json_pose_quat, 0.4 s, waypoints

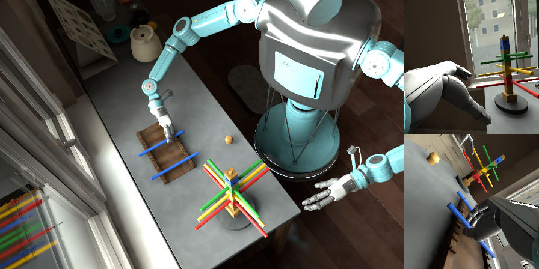R 560 -353 728, 39 28 -88, 37 83 42, 15, tips 15 32 124, 24 62 125, 6 62 125. L 527 268 895, 40 -64 -65, -87 -4 -49, 96, tips 15 12 123, 21 -106 124, 4 -106 125. Base. Camera 1021 340 2094, -35 -37 -86, -58 80 -11
{"right": {"position": [0.560, -0.353, 0.728], "rotation": [0.160, 0.228, 0.942, 0.186], "gripper": 0.015, "thumb": [0.015, 0.032, 0.124], "index": [0.024, 0.062, 0.125], "middle": [0.006, 0.062, 0.125]}, "left": {"position": [0.527, 0.268, 0.895], "rotation": [0.063, 0.591, -0.690, 0.412], "gripper": 0.096, "thumb": [0.015, 0.012, 0.123], "index": [0.021, -0.106, 0.124], "middle": [0.004, -0.106, 0.125]}, "base": [0.000, 0.000, 0.000]}

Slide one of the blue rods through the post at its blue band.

{"right": {"position": [0.560, -0.353, 0.727], "rotation": [0.161, 0.228, 0.942, 0.185], "gripper": 0.011, "thumb": [0.015, 0.035, 0.124], "index": [0.024, 0.060, 0.125], "middle": [0.006, 0.059, 0.125]}}
